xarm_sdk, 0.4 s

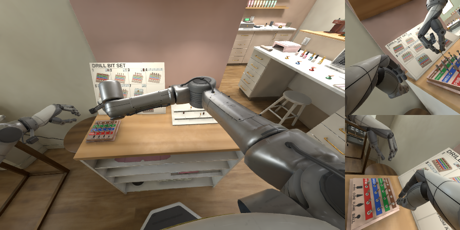R 636 199 75, 6 4 -100, 82 57 7, 0, tips 17 40 135, 18 58 136, 7 47 74, -11 44 66. L 669 382 76, 47 -33 -82, -67 47 -57, 15, tips 16 -35 134, 24 -66 136, 6 -66 135, -11 -67 131. Base. Head -14 45. Camera 134 -17 517, 68 -17 -71, -24 -97 0
right.set_servo_cartesian([636.0, 199.1, 74.7, 175.9, 0.1, 124.7])
right.set_gripper_position(0)
right.move_thumb(16.8, 40.4, 134.5)
right.move_index(17.9, 58.2, 136.0)
right.move_middle(7.1, 47.4, 73.7)
right.move_ring(-10.7, 44.3, 65.7)
left.set_servo_cartesian([669.4, 382.0, 75.7, -145.0, 0.0, -125.3])
left.set_gripper_position(120)
left.move_thumb(16.0, -35.2, 134.1)
left.move_index(24.4, -65.8, 135.6)
left.move_middle(6.4, -66.1, 135.4)
left.move_ring(-11.1, -66.9, 131.3)
base.move(0.0, 0.0, 0.0)
head.move(-14.0, 45.0)

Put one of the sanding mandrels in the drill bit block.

right.set_servo_cartesian([636.2, 197.5, 73.5, 175.9, 0.1, 124.7])
right.move_thumb(17.7, 46.5, 132.9)
right.move_index(18.8, 52.2, 134.0)
right.move_middle(7.1, 47.4, 73.6)
left.set_servo_cartesian([669.3, 381.9, 75.9, -145.0, 0.0, -125.3])
left.set_gripper_position(118)
left.move_thumb(15.5, -34.6, 134.9)
left.move_index(24.4, -66.0, 135.6)
left.move_middle(6.3, -66.1, 135.9)
left.move_ring(-11.2, -67.7, 131.4)
head.move(-13.9, 44.9)
